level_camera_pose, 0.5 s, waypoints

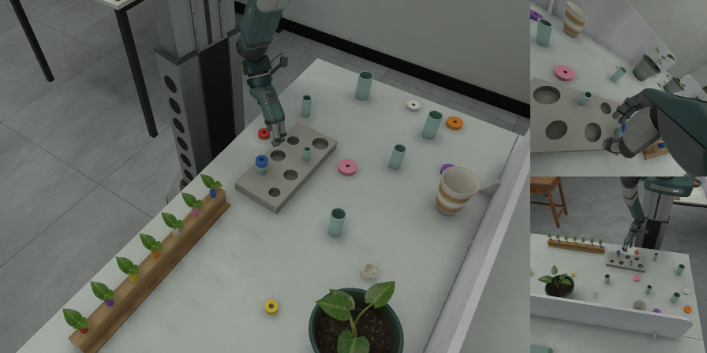R 22 828 853, 0 100 0, 35 0 -94, 39, tips 15 21 124, 23 74 125, 6 74 125. Base. Camera 938, 0 76 65, 100 0 0
R505707463500600500535500406039t500500500i500500500m500500500 B500500500

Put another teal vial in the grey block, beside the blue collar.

R525708501500600501580500440040t500499500i500501500m500501500
